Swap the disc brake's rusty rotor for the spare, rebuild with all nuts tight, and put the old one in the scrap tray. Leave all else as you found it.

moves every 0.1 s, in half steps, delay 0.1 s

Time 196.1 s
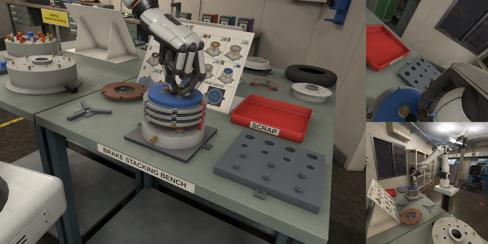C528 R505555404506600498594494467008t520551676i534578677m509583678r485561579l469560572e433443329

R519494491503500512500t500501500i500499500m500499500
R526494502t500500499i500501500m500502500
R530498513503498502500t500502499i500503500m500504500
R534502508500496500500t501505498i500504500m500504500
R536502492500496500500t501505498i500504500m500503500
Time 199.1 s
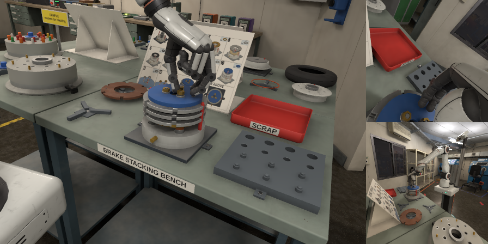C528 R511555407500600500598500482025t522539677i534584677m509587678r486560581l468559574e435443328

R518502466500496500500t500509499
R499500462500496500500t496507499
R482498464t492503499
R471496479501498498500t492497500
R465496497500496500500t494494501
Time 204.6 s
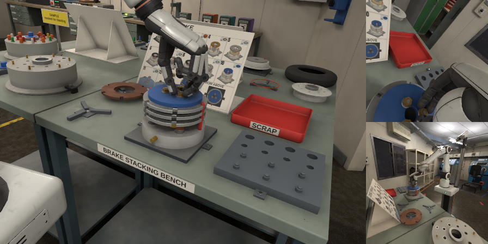C528 R505556404500600501600500500011t521551677i534582678m509584678r486557594l470556584e430441320

R500502500498584499500t504524490i498488495m499487493l501500496
R502502501497600500500t504523491m499486493r500500496l501501496
R503502502499606502500t505523492i498489496m499486494r500500496l501501496
R504502501499608502500m499485493r500500496
R503508500498610503500t502512496i499495499m500489496r500501496l500501497
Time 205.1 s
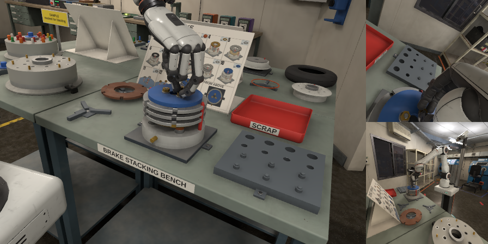C528 R505555405501600502567501426000t522562672i533575675m508583677r486557587l470557578e440448343

R503510500498610503500t502513495i499495498m500489495r500501496l500501497
R503510500498608503500
R504510498499608502500t503512495m500490495r500501496l500501497
R504510498502608501500
R502510497502610501500
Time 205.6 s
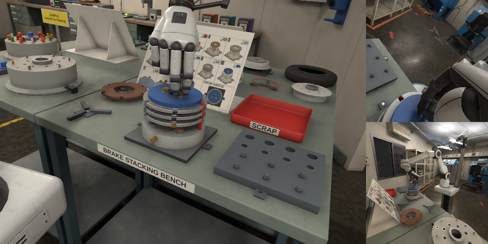C528 R506555405502600500470500405000t519564672i533575675m509582677r486559582l469558574e457462356

R501510496503610502500t506512495r499502498l500501499
R501510496503608502500
R500510497503604502500
R497508500503574502500
R497508500502530501500
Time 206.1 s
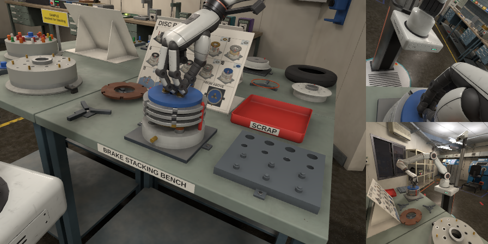C528 R507555404500600499404500472000t516566671i533572674m509585678r486560580l469560572e467462349

hold
hold
R497506500t508509497i499499500r500501500
R497502500t507501500i500503501m499491496r500499502l501498503
R499496502t506488504i501510503m500498499r500498505l502496506
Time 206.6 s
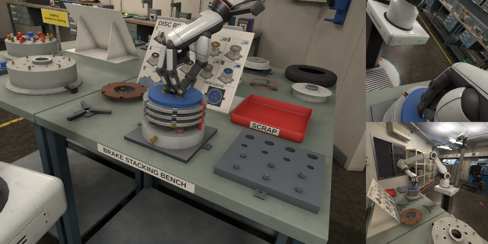C528 R507555403500600500403500478000t516565671i533573674m509584678r486560580l469559573e466462349

R499488502t506481505i502514503m500503500r500499509l501497510
R499484502t502482505i501512503r500499507
R498482499r500499503l500500505
Rt500497501i499501501r500500503l500500503
Rr500500503
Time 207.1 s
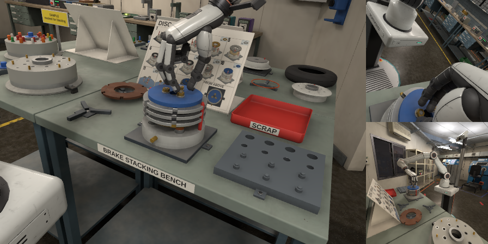C528 R507552404500600500403500478020t521546677i534588678m509587678r486558590l469556583e466461348

Rr500500503l501500501
Rr500499502
R498498499501496498500r500499502
R497498498501476498500
R497498498500452500500
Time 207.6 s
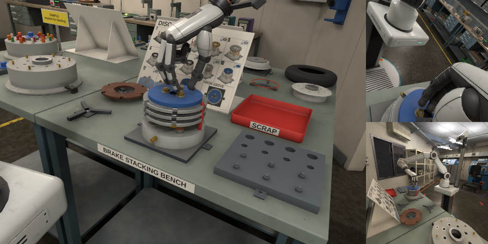C528 R507552404500600501404501471019t521546677i533587679m509587678r486557594l470556585e465461349

R498500499500428500500
R496500499499410502500
R494500501497402500500
R496500499497404498500
R496500499498404499500
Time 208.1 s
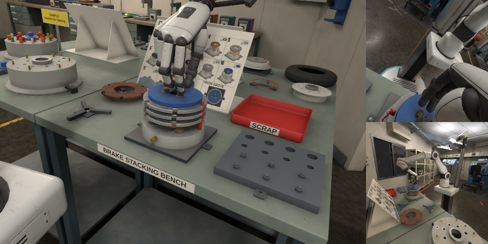C528 R506552404500600501456501410019t521546677i533587679m509587678r486557594l470556585e458461355

R496498499498404499500
R496498499497402498500
R496498499498404499500
R496498499498420499500
R498500499500440497500
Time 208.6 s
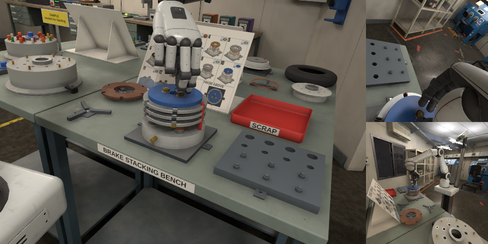C528 R505552404499600500540501408019t521546677i533587679m509587678r486557594l470556585e444451347

R498508499500466497500
R500514497500488500500
R500516497
R500512497
R500506497
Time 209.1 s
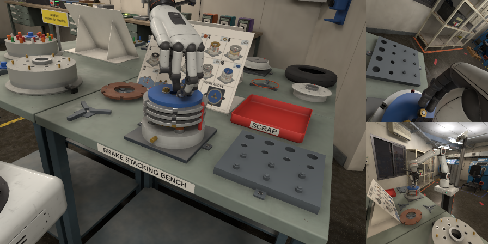C528 R505556404499600500554500416019t521546677i533587679m509587678r486557594l470556585e442450345

R500500497501500498500
hold
hold
R500500500500506500500t500505500i500494500m500495500
R500502500500512500500
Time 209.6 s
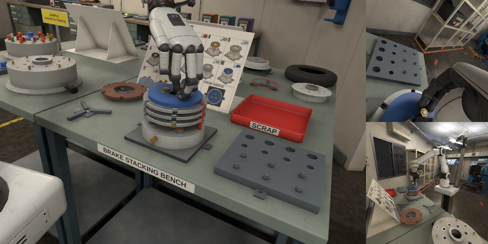C528 R505556404500600500552500415017t521547677i533585679m509586678r486557594l470556585e442450345

R499502502500516500500t500505500i500494499m500495500
R499502502500522500500t500504499m500498499
R500502500500548500500t501513495i499493497m500493496r500501497l500500497
R502500501502578501500t502522492i498489496m499488494r500500496l501500496
R503500500502590501500t503524491i498489496m499486494r500500496
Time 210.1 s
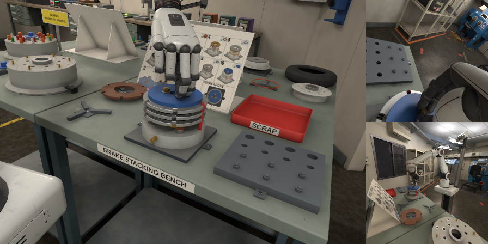C528 R506556405501600500516500401007t521554675i534579677m509585678r486557591l470556582e448455352

R503500500500592500500i498489496m499484493r500500496l501501496
R501502498502592501500t506522492m499483492r500500496
R500502497502592501500t508521492i498493497m499481491r500501496l501501497
R500504497503592502500i498495498m499479490r500501496l500501497
R500508497503586502500t505515495i499496499m500485493r500501496l500501497
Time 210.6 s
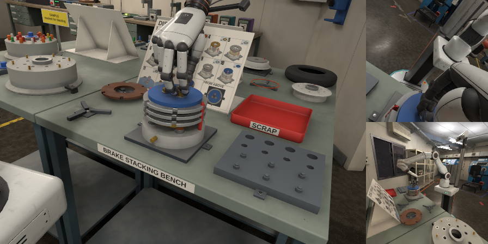C528 R507555404501600499435500424000t519563672i533572675m509584678r486558585l470557577e462464356

R498508499503554502500t505511496i499497499m499487495r499501496l500501497
Rt504506498i499500500m499490496
R499510502502502501500t504502499i499501500m499493497r499502499
Rt504503499m499492497
Rt504504499i500499500
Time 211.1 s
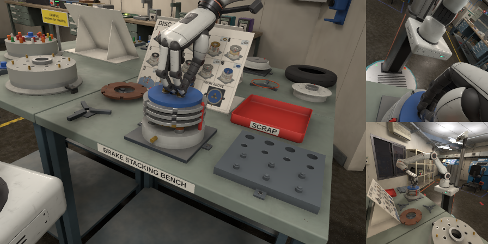C528 R506555404500600500419500442000t519563672i533574676m508583678r486560582l470558574e464464354

Ri500499500l500500501
R500506503t502485505i502516505m501509502r500499503l501499502
R500504503t501449508i503549507m501540504r501496505l500499504
R500496500t498431505i503557504m501561501r500498509l501496506
R498488499t501438498i499553496m500548499r500500506l501498508
R497472500501494498500t502466495i498531494m499531496r500501505
R494466505500486500500m499511498r500500503
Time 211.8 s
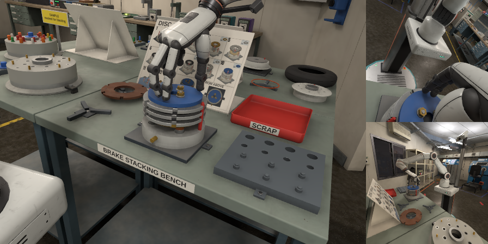C528 R507553405500600500419500441127t520492677i535640680m509642680r486558591l470555583e464463354

R485468516500468500500
R479476529500448500500r500500502
R473480537498432499500r500500501
R470482540498428499500
R474486535498436499500
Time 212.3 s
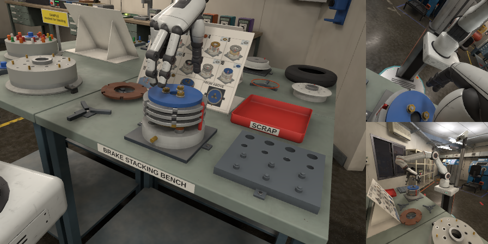C528 R502546412500600501452501412136t522485675i534649677m509650678r486557594l470555584e456463359

R478490526498450499500
R488494513498472499500
hold
hold
hold
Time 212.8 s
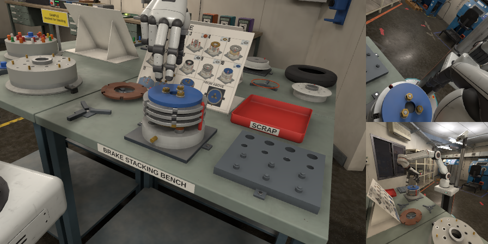C528 R498544416500600500481500402136t522485675i534649677m509650678r486557594l470555584e452463361

R498502493502492501500t499508502i500497501m500497500
R497504490502480501500t499513502i500492501m500491500
R495504486500470500500t500516501i500489501m500488500
R492506484500462500500t500511500i500489500m500488500
R490508483500458500500t500509500i500489500m500488500
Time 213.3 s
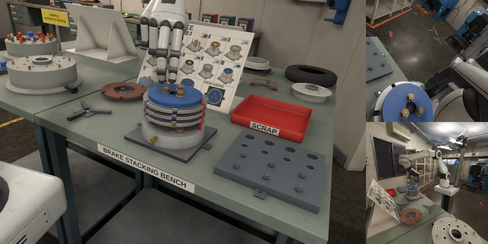C528 R498546414500600500498500400117t522500677i534638678m508639678r486557594l470555584e448458357

R491506481500458500500t500510500i500489500m500488500
R493506482500462500500t500512500i500489500m500488500
R494504485501468498500t500510500i500489500m500488500
R496504489501476498500t500509500i500489500m500488500
R496502492498484499500t500508500i500489500m501488500
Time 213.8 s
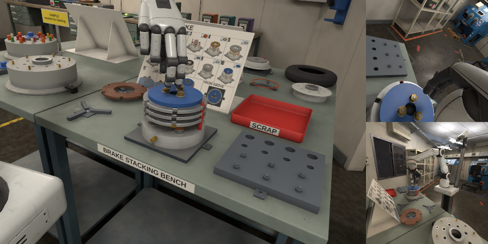C528 R496548411500600501534501406083t521515677i534620678m508620678r486557594l470555584e441452349

R499500494498492499500t500508500i500488500m501488500
R500498497t500509500i500488500m500488500
Rt500509500i500487500m500488500
Rt500510500i500487500m500487500
Rt500510500i500487500m500487500
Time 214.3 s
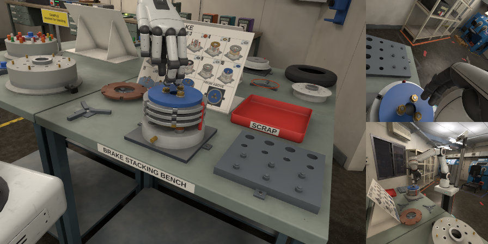C528 R496549410500600500539500408050t521528677i534601678m509600678r486557594l470555584e440451349

Rt500511500i500488500m500489500
Rt500512500i500493500m500494500
Rt500502499i500497499m500498499
Rt501509497i499494498m500495498r500500498l500500498
Rt500504500i500499500m500499500r499500500l500500501
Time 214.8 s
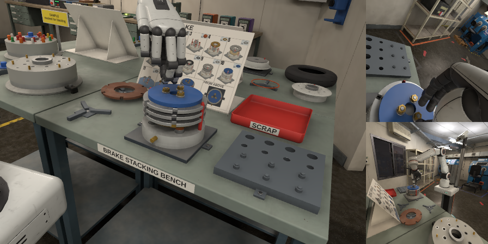C528 R496549410500600500538500408024t521542677i534587678m509587678r486557594l470555584e440451349

Rt500507499i500498500m500498500r500500499l500500499
Rt501513497i499494499m499494498r500501497l500501497
Rt499499500i500501500m500501500r500500501l501500500
R500502497t499496502m500503501
R500514497i501505501l500500502
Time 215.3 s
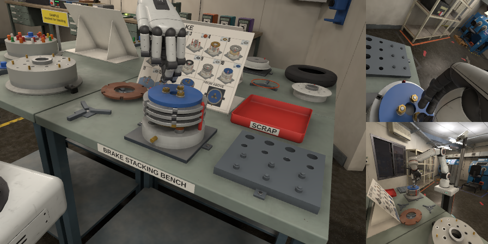C528 R496549410500600500538500408011t522551675i533583677m509583677r486557592l470556583e441451349

R500526497l500500501
R500528497
R500522497
R500514497
R500508497
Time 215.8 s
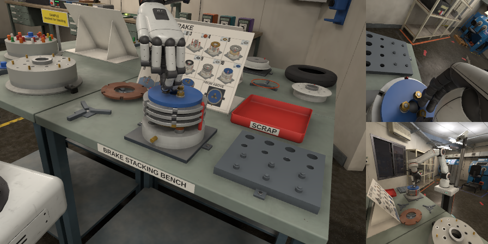C528 R496555410500600500538500408018t521546677i534586678m509586678r486557594l470555585e441452351

R500504497
hold
hold
R498500499500506500500t500505500i500497500m500496500
R500502500500512500500t500506500i500495500m500495500
